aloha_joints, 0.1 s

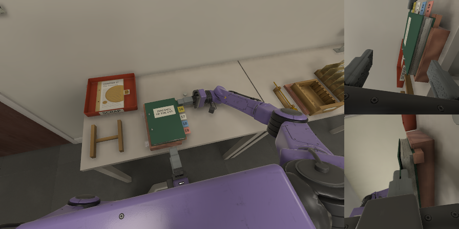R joints 47 42 102 59 16 -88 -6, 519 -142 64, -2 100 0, 0 0 -100, 1. L joints 16 10 74 107 -127 138 -55, 261 -51 97, 100 2 -6, -6 0 -100, 94. Torso joints 735. Base. Head -12 60. Camera 115 -14 684, 48 -10 -87, -21 -98 0
[0.281, 0.172, 1.297, 1.872, -2.221, 2.413, -0.961, 1.00, 0.821, 0.728, 1.780, 1.034, 0.275, -1.535, -0.112, 0.01, 0.735, 0.000, 0.000, 0.000, -0.213, 1.052]

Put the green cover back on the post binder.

[0.281, 0.172, 1.297, 1.872, -2.221, 2.413, -0.961, 1.00, 0.822, 0.726, 1.779, 1.029, 0.279, -1.539, -0.103, 0.21, 0.735, 0.000, 0.000, 0.000, -0.213, 1.052]
